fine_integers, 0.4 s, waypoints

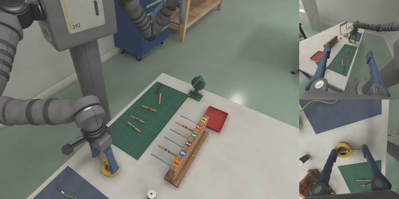R 566 -235 35, 8 1 -100, -98 -16 -9, 89. L 301 297 338, 52 -81 -26, -85 -53 -5, 124. Camera 937 -356 697, -54 48 -70, 65 76 2
56621,-23538,3529,-23464,19889,-860,8898,30097,29684,33826,18469,-10689,14470,12400

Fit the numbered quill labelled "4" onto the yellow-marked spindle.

56537,-23543,4879,-24505,18308,-2532,8598,30097,29684,33827,18469,-10688,14470,12400
